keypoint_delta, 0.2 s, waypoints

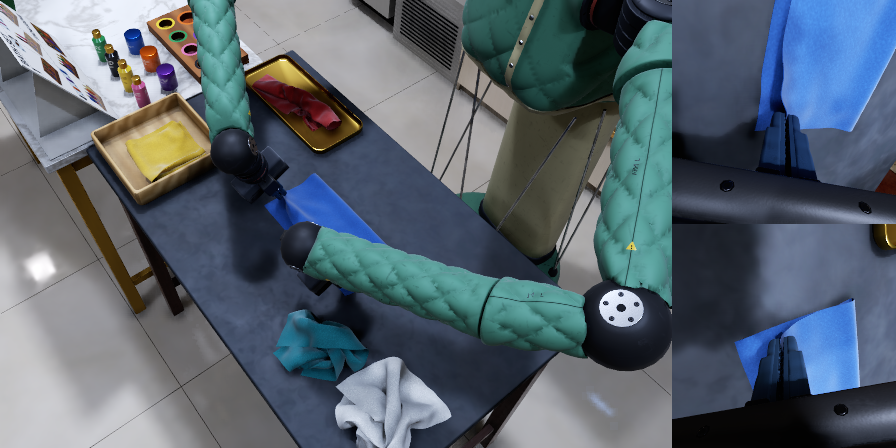R -123 1069 855, 33 91 25, 72 -42 55, 2. L 20 1071 638, 33 91 25, 72 -42 55, 2. Base. Camera 1104, 0 81 58, 100 0 0

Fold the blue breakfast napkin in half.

R497504497497501500503497504 L497504498496503498502499503 B500500500
